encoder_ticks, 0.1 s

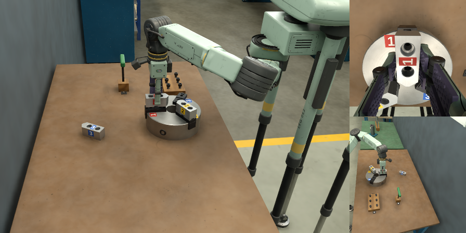R joints -65 108 75 122 67 93 -60, 610 -1 941, 0 0 -100, 0 -100 0, 32. Torso joints 618. Base. Camera 745 1013 1544, -16 -82 -55, -99 16 5
1309,3279,2903,3433,2808,3101,1370,32,618,0,0,2048

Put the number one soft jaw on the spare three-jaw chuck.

1309,3277,2905,3435,2811,3099,1369,22,618,0,0,2048
